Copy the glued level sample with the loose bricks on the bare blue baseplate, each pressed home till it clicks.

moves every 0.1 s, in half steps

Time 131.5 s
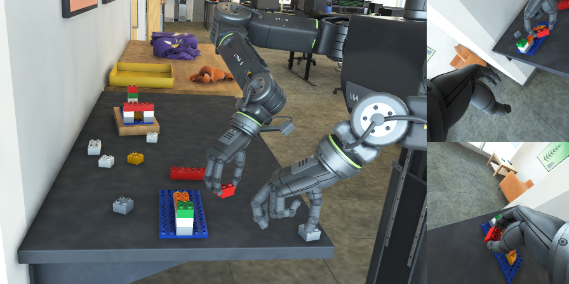C521 R510592437501600501416501446027t513519604i520558605m506558605r492535547l482535543e512521521 L533579384500600500598500481052t513493604i520428605m505428605r492467556l482467550e624527349

R377472434499598503500i499490498m499490497e520490382
R404494450499578503500e522498400
R433514465500554504500t502518495i499491498m499491497e520508420
R466520483500530504500t502516496i499492498m500492497r499501500e512520455
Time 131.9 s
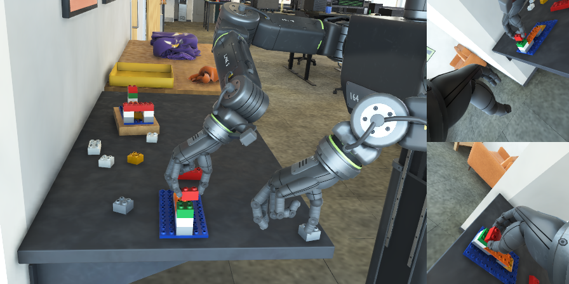C521 R494591428501600501401501486027t513519604i520558605m505558605r492536547l482535543e515520505 L533579384500600500598500481052t513493604i520428605m505428605r492467556l482467550e624527349

Rt502514496i499493498m500493497e506514480
Rt501513497m500493498
R501502502i499494499m500494498
Rt501516497i499493499m500493498
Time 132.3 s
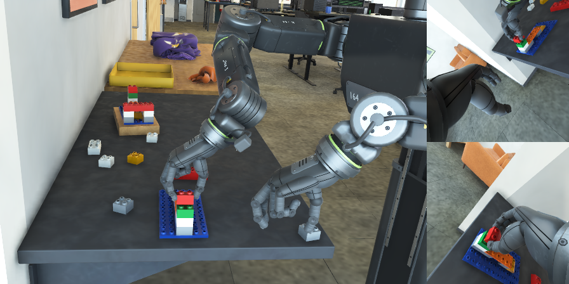C521 R493593428500600500401500489027t513519604i520558605m505558605r491536547l482535543e516522502 L533579384500600500598500481052t513493604i520428605m505428605r492467556l482467550e624527349

R501500502t501517496i499492498
hold
Rt501514496i499493498
R500498504t501513497i499494499m499494498
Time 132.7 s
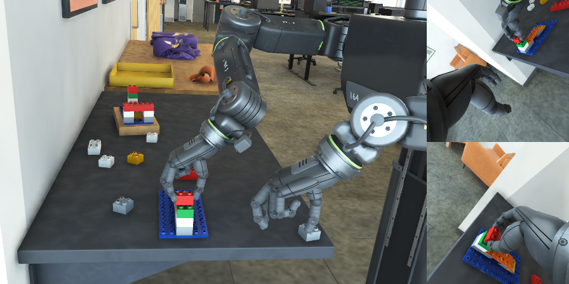C521 R493593428499600500401499489027t513519604i520558605m506558605r491536547l482535543e516522502 L533579384500600500598500481052t513493604i520428605m505428605r492467556l482467550e624527349

Rt501512497
Rt501514497m499493498
hold
Ri500493498
R501498502t501513497
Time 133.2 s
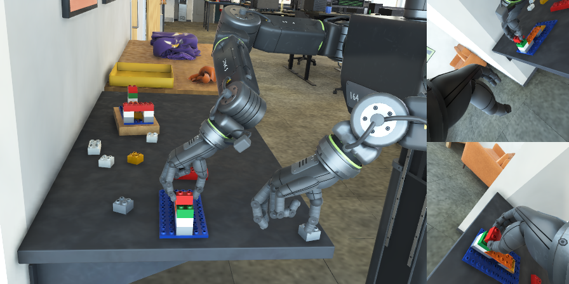C521 R492593428499600500401499489027t513519604i520558606m505558605r491536547l482535543e516522502 L533579384500600500598500481052t513493604i520428605m505428605r492467556l482467550e624527349

hold
R503498501500498500500
R506496499500494500500
R508496498500492500500t501515497
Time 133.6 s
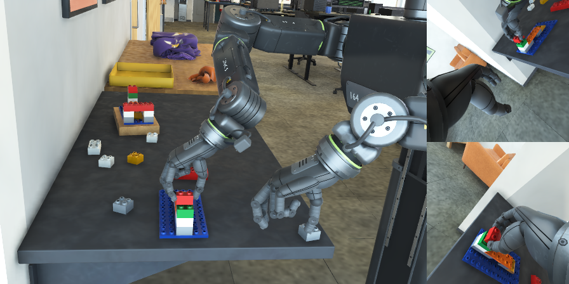C521 R493593428499600501401499488027t513519604i521558605m505558605r491536547l482535543e516522502 L533579384500600500598500481052t513493604i520428605m505428605r492467556l482467550e624527349

R506498499
R505504502
R503506503
R503506501t501513497i499494499
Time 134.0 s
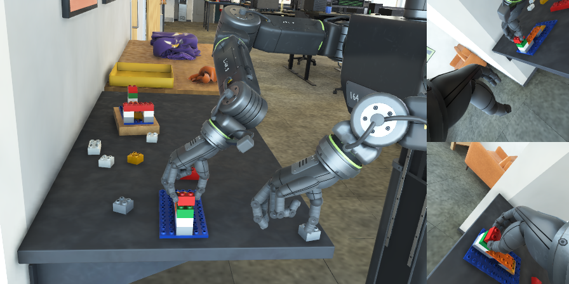C521 R493593427499600501401499485027t513519605i521558605m505558605r491536547l482535543e516522503 L533579384500600500598500481052t513493604i520428605m505428605r492467556l482467550e624527349

R503504497
R501502497t501512497m500494498
R498500501t501511498i499494499
R497500508i499495499
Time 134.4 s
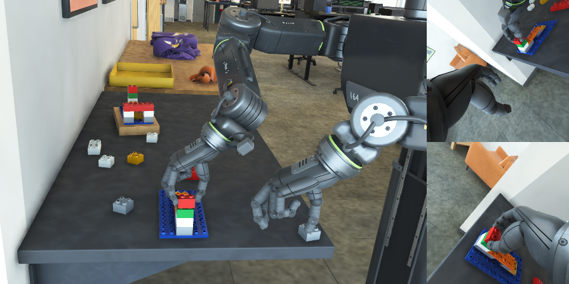C521 R493594427499600501401500485027t513519605i520558606m505558605r491536547l482535543e516523502 L533579384500600500598500481052t513493604i520428605m505428605r492467556l482467550e624527349

R499500512
R504500509m500495498
R509500505
R508500498t500511498i500495499
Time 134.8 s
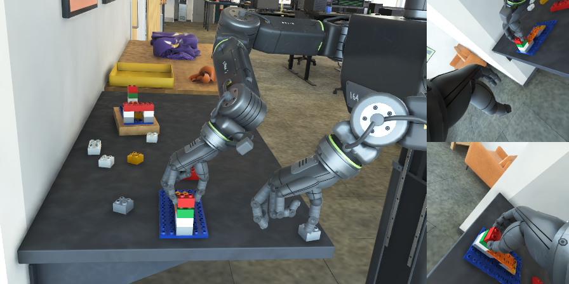C521 R493594428499600501401500485027t513518605i520558606m505558605r491536547l482535543e516523503 L533579384500600500598500481052t513493604i520428605m505428605r492467556l482467550e624527349

R503500497
R499504498t501522493i499489497m500490496r500499501l501500501
R498510501t504536484i498482494m499483492
R500514504t506544476i497477491m499478489
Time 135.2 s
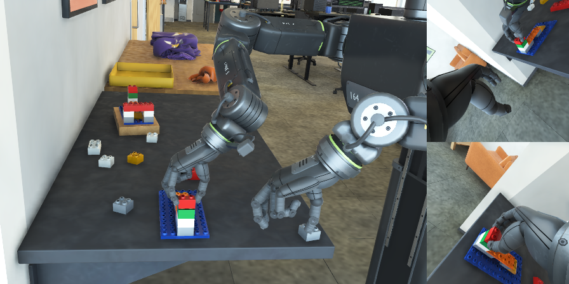C521 R494594427499600501401500485026t513519604i520558605m505558605r491536548l482535543e516524502 L533579384500600500598500481052t513493604i520428605m505428605r492467556l482467550e624527349

R500518504t506543477r500500499
R500520504t506543477r500501499
Rl500500499
Rt506541479i497478492m503480492
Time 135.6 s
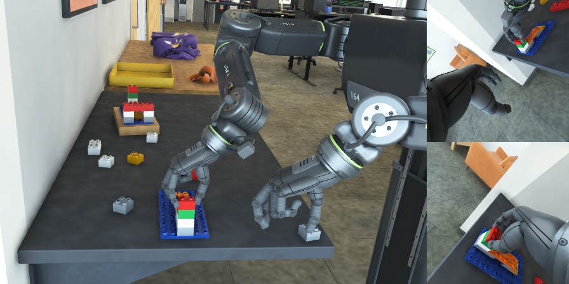C521 R494595427499600500401499485025t512520604i520558605m501557604r491536547l482535543e516525502 L533579384500600500598500481052t513493604i520428605m505428605r492467556l482467550e624526349

Rt505540480i497479492
Rt505539481i497479493m503481492
Rt504537482i497480493
Rt504536484i498481494m500482493
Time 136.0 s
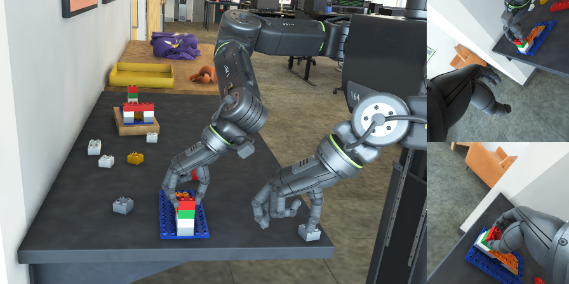C521 R494595427499600500401499485025t513520604i520558605m506557604r491536547l482535543e516525502 L533579384500600500598500481052t513493604i520428605m505428605r492467556l482467550e624527349

R499508503t503535485m499483493
R499504503t502527490i498486496m499487495
R499502503t501510498i499495499m501495499e502494495
R499498503t500499500i499501500m501500500
R502486504i500502500m501501500
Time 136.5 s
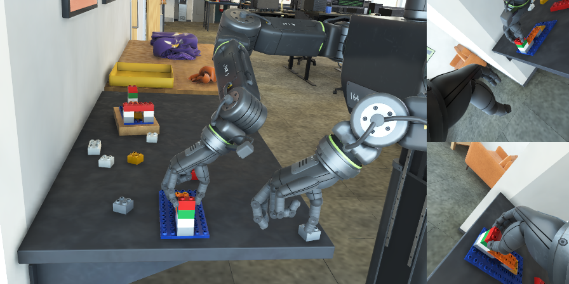C521 R493595427499600500401499485028t513518604i520558605m505558605r491536547l482535543e516524502 L533579384500600500598500481052t513493604i520428605m505428605r492467556l482467550e624527349

R502472504t500499500i500502500m500502500
R502460504t500499500i500503500m500503500
R504456505t500502500i500499500m500501500r500498508l500498508
R513466509t501513498i499493499m500495499r500498507l501498507e502468504
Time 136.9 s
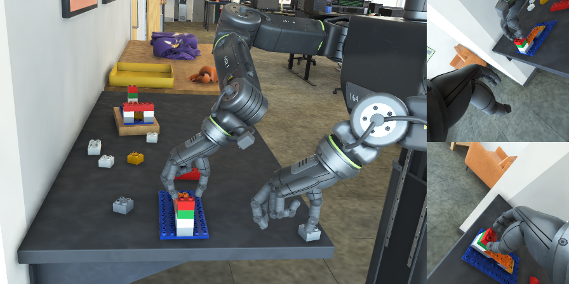C521 R493590427499600500401499485032t513516604i520561605m505561605r491536548l482534544e516521503 L533579384500600500598500481052t513493604i520428605m505428605r492467556l482467550e624527349

R522484514t502527492i498486496m499487496r500499504l500499504e504464500
R527502516t500501500i500499500m500500501r500499503l500500502e504474498
R524512513t499494502m500502502r500500502e503490497
R516514510r500500502
